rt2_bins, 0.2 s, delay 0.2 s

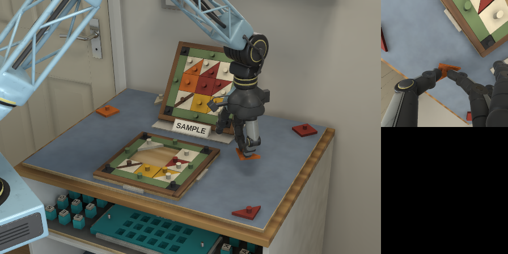R 743 -60 91, 1 0 -100, 28 96 0, 10, tips 0 -18 176, 30 109 169, 0 15 178, -30 108 169. Base. Camera -130 -1101 864, 50 73 -47, 82 -57 -2

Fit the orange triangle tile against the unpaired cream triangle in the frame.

0 103 165 128 128 127 168 255 128 128 128 128 128 128 128 128 128 128 128 128 128 128 128
